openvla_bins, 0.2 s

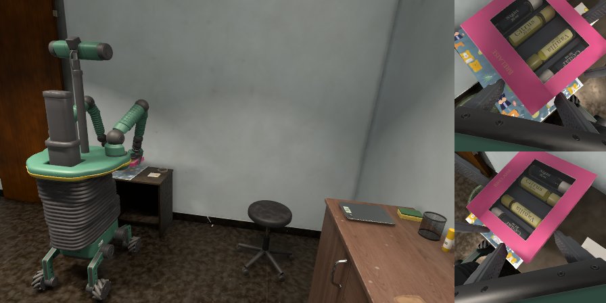R -778 99 2225, -34 76 56, 72 -17 67, 89. L -912 108 2248, 30 82 48, 51 29 -81, 94. Base. Camera 1453, 6 -95 -30

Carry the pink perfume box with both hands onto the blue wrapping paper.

128 136 130 128 128 128 203 128 137 131 128 128 128 214 128 128 128
